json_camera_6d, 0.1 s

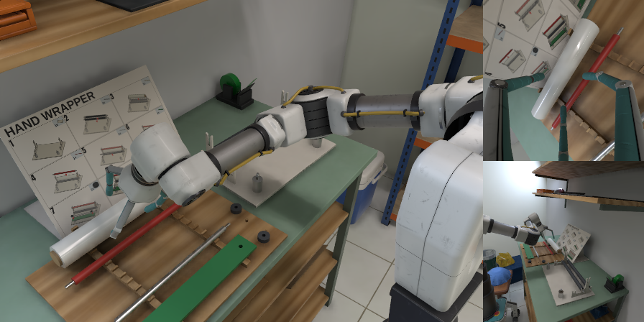R -261 111 941, -42 44 79, 64 76 -8, 92, tips 0 -52 199, 45 26 200, -45 26 199. Base. Camera 1616, 1 -79 -62
{"arm": {"position": [-0.261, 0.111, 0.941], "rotation": [0.639, -0.472, 0.607, 0.642, 0.762, -0.083], "gripper": 0.092, "thumb": [0.000, -0.052, 0.199], "index": [0.045, 0.026, 0.200], "middle": [-0.045, 0.026, 0.199]}, "base": [0.000, 0.000, 0.000]}

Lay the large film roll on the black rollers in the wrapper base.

{"arm": {"position": [-0.268, 0.117, 0.947], "rotation": [0.637, -0.469, 0.612, 0.641, 0.764, -0.081], "gripper": 0.092, "thumb": [0.000, -0.053, 0.199], "index": [0.046, 0.026, 0.199], "middle": [-0.046, 0.026, 0.199]}, "base": [0.000, 0.000, 0.000]}
